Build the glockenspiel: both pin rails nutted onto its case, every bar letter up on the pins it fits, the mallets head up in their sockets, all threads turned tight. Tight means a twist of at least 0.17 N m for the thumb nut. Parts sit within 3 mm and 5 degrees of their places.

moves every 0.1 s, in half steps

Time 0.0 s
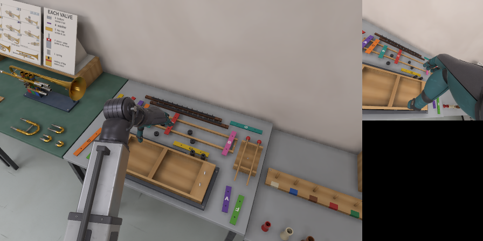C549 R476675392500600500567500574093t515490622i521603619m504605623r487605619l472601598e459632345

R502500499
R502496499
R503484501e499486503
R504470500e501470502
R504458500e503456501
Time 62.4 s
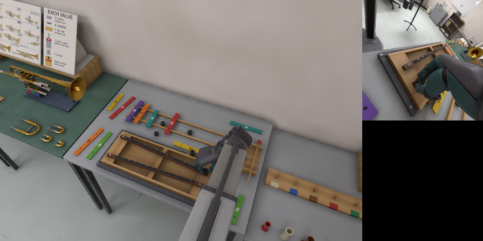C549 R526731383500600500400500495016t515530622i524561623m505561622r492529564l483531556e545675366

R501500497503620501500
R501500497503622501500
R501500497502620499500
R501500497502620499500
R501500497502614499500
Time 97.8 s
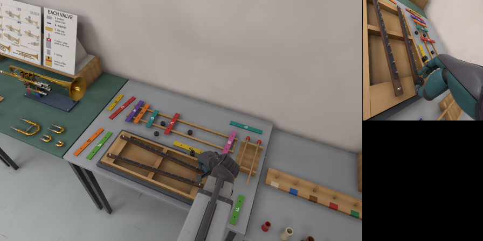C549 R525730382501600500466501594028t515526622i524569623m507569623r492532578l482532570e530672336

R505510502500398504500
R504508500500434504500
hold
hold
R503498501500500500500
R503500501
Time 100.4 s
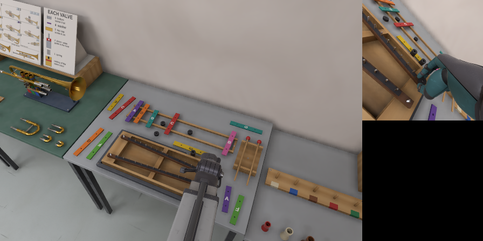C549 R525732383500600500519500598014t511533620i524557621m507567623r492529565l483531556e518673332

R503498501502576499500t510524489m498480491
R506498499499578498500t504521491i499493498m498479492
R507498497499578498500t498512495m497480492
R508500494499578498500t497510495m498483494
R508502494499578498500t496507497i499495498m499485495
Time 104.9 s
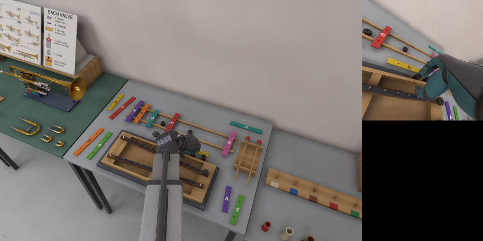C549 R506726404501600499563500577033t515524622i524572623m506572623r492531578l482532570e491670355

R440514564501410502500
R440514564501410502500
R441512566502410504500
R441512566502410504500
R443514565502410504500
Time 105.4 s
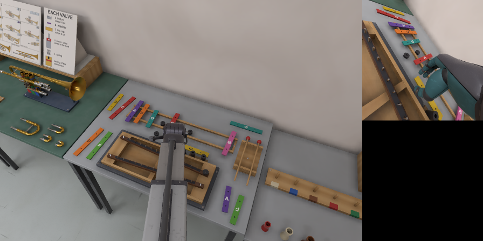C549 R489729421501600499488501599033t515524622i524572623m506572623r492531578l482532570e495673367

R441514566502410504500
R440514569502410504500
R436518571500410504500
R433522572499410503500
R449518556500432504500
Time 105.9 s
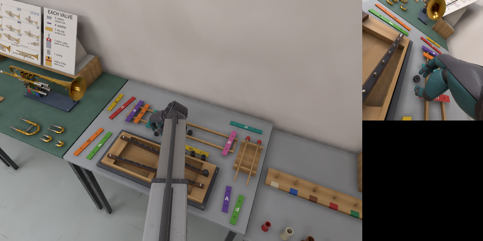C549 R474733437502600500425501566033t515524622i524572623m506572623r492531578l482532570e497678397

R475508527500466504500
hold
hold
hold
hold
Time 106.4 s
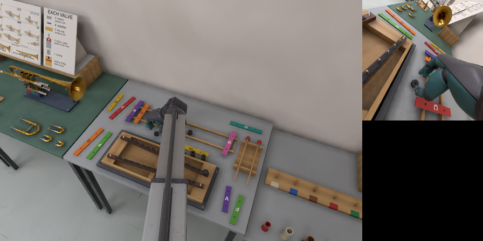C549 R471734440500600500416500554033t515524622i524572623m506572623r492531578l482532570e496679404

R503514501
R502528499501500502500
R502534499
R502530499
R503526501
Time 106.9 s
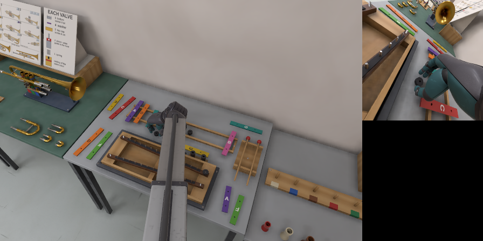C549 R471741440499600500416499554033t515524622i524572623m506572623r492531578l482532570e497685404

R502520499
R502510499
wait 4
Rt501499500
Rt500501500i500498500m500498500
Rt500504500i500494500m500494500
hold
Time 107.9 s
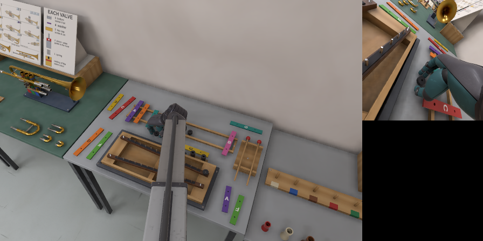C549 R471744440499600500416499554029t515525622i524569623m506570623r492531578l482532570e497687404

Rt500504500i500494500m500494500
Rt500504500i500494499m500494499
Rt500504500i500494499m500494500
Rt500499500m500499500
Rt500502499i500502500m500499499
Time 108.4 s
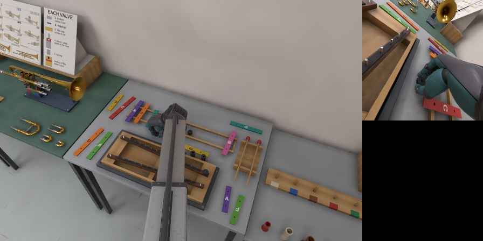C549 R471743440499600500416499554019t515528622i524562622m506563623r492531578l482532570e497687404

Rt501509498i499499500m500496498r500500498l501500499
Rt502516495i499495499m500493497r500499496l501499496
Rt502518494i499492498m499490496l502499496
Rr500499496l502499496
Ri499492498m499489496r500499496l501500496
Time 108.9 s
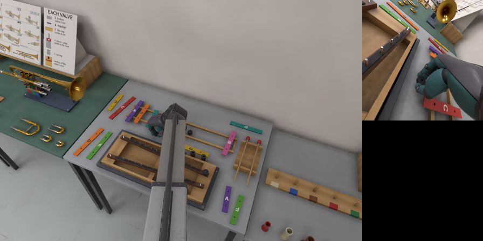C549 R471744440499600500416499554016t516531621i524562623m506563623r492530574l483531566e497687404

Rr500499496l501499496
Rt501517494r500499496l501499496
Rr500499496l501500496
Rr500499496l500500497
Rr500499496
Rr500499496l500500498
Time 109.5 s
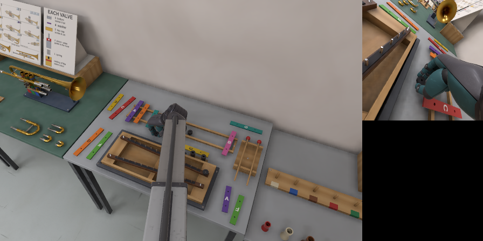C549 R471744440499600500416499554016t516531621i524561623m506562623r492528567l483530558e497687404

hold
R500498500
Rt500517494i498492498r500501498l500501500
hold
hold
R502488499r499500498
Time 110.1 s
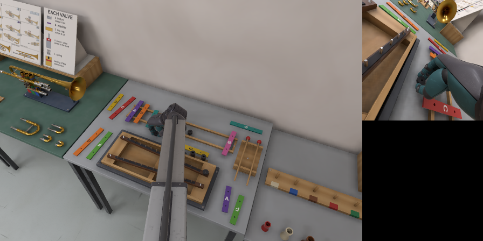C549 R471743440499600500416499554016t515531621i523561623m506562623r492529565l483531556e496687404

R501474497
R494456492501496502500
R484442485501494502500
R472426478500490500500
R463420469500482500500
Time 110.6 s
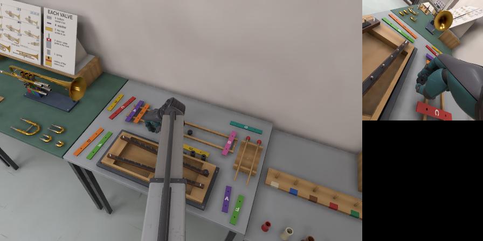C549 R468733438499600501415498552016t515531621i523561623m506562623r492528564l483531556e494676401

R451438459500462500500
R440464449498440501500
R431486444497424499500
R425498441497414499500
R422502440498410501500
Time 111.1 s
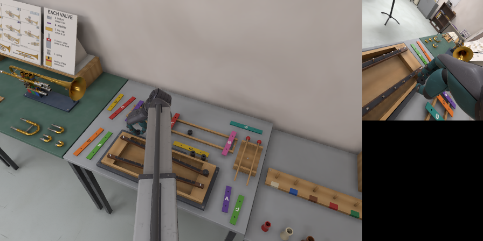C549 R451722424500600501400500499016t515531621i523561623m506562623r492528564l483531556e481668403

R423504437498410501500
R426504438497412499500
R423506437497410499500
R421514438497412499500
R428522442498420501500
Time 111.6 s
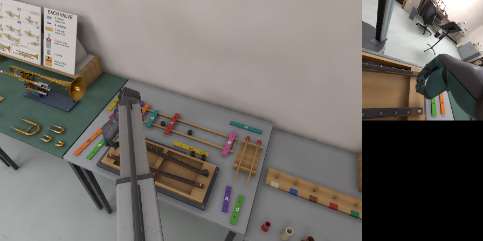C549 R430724408500600501431501428016t515531621i523561623m506562623r492528564l483531556e453670406

R453516463498450501500
hold
hold
R503502501498500501500
hold
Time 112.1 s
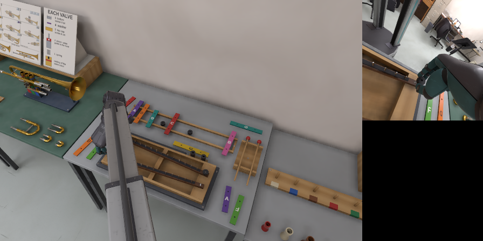C549 R424726403500600501448500414016t515531621i523561623m506562623r492528564l483531556e443672405

hold
hold
R505506496498496501500
R505514493498492501500
R505516496
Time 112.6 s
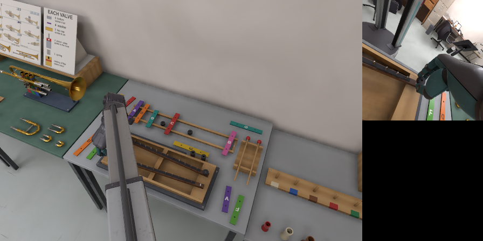C549 R424728402500600499451499413016t515531621i523561623m506562623r492528564l483531556e443674405

R502514499500496500500t501516495
R503514501
R503514501
hold
R502502499
hold
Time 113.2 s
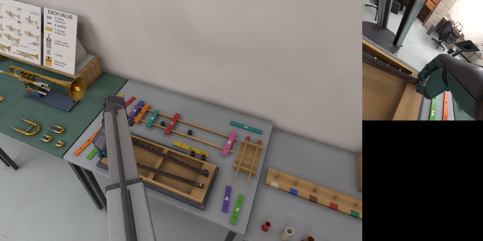C549 R424731403500600499452499412016t514530622i523561622m506562623r492528564l483531556e442677406

hold
hold
R502502499500548500500
R502502499502596499500
R502502499503618501500
R502502499501622502500
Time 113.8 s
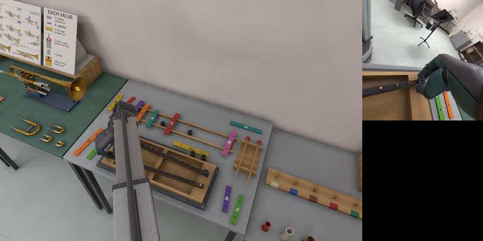C549 R424731403501600500414501449016t514530622i523561622m506562623r492528564l483531556e453676396

R502502499501622502500
R502502499503620501500
R502502499503622501500
R502502499503620501500
R502500499503610501500
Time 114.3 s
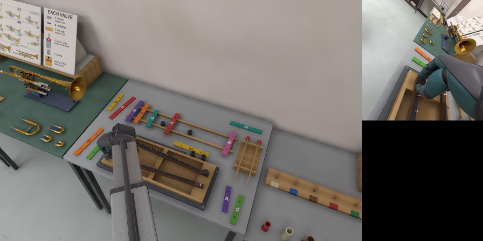C549 R424731403500600499420501561016t513530622i523561622m506562623r492528564l483531556e456675368

R502500499504602500500
R501500497504596500500
R501500497504594498500
R502500499502594499500
R500500500502602499500
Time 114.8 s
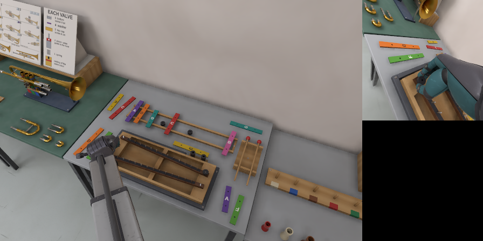C549 R424732403500600500486500599016t513531622i523562623m506563623r492528564l483531556e442675354

R500500500502608499500
R503500501502616499500t504515495i499491498m500488495
R503500501501620497500
R503500501501622497500
R501500502501622497500
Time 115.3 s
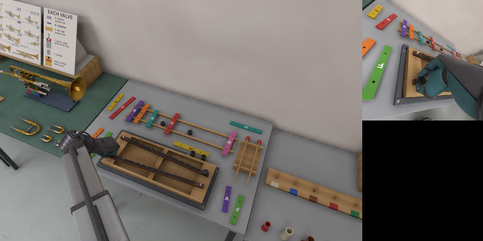C549 R424732403500600501583500555016t514531622i524561623m506563623r492528564l483531556e418676362

R502500499499620498500
R502500499499622498500
R503500501497620499500
R503500501497618499500
R500500500497582499500
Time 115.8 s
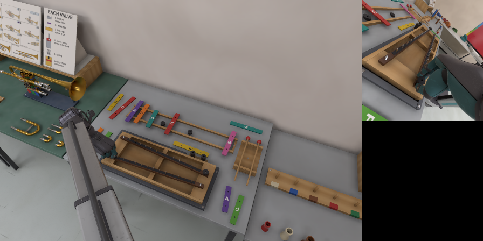C549 R424732403501600500589499455016t515531622i524561623m506562623r492528564l483531556e410677388

R500500500497536499500
hold
hold
R502500499501500502500t502513495i498493498m500491496
R502500499502496504500t501506498i499497499m500496498r500500499
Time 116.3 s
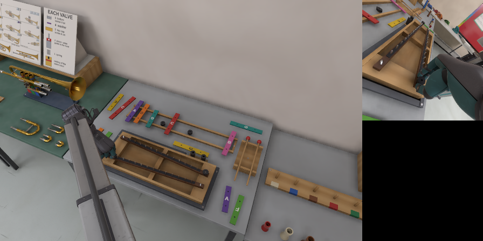C549 R424732403501600500586499449016t515530622i524561623m506562623r492528564l483531556e410677393

R500494500501484502500t501500500i500501500m500501500r500500501
R500490500501466502500t500499500r499500500
R500486500501430502500r500500499
R500484500500398500500t499499500i500499500m500500499r500500499
R500488500500382500500t500498500i500501500m500501499
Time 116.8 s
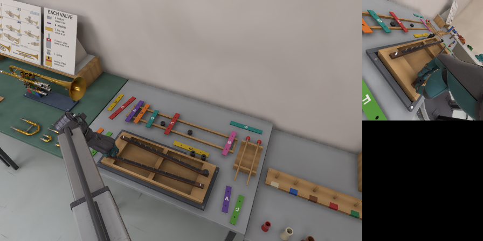C549 R424729403499600500600501504021t515529622i524564623m506565623r492528565l483531557e410674380

R501494497500380500500t500496500i500504500m500504499r500500502l500500502
R501498497502380499500t500497500i500505500m500504500r500501505l500500504
R501498497503380501500t500499500i500504500r500501505l500500507
R504498498503380501500r499503506l500501509
R504498498501380502500i500500499r499502505l500500505
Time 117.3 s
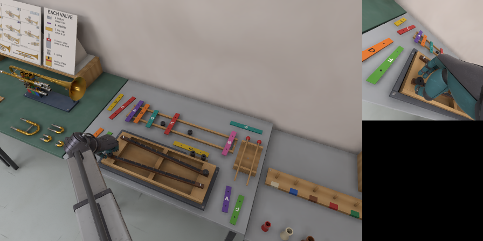C549 R423729403500600499553501585028t515526622i524569623m506569623r492530571l482531563e425673357

R503498496501388502500m500499500r500502504
R504498498502396504500r500501503l500501502
R504498500502402504500r500500502l500501502
R505498502502404504500r500500503l500501505
R505498502502406504500
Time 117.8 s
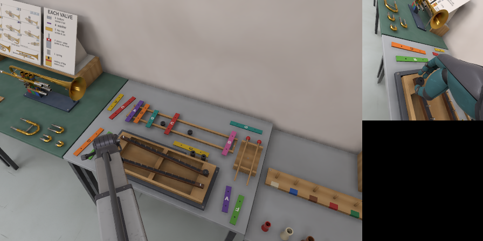C549 R423729402501600500455501589027t515526622i524569623m506569623r491532578l482532569e446673356

R507498501499400503500r500500501l500500502
R504498500499396503500l500500501
R504498503497388504500
R504498503497382504500
R504498503497380504500
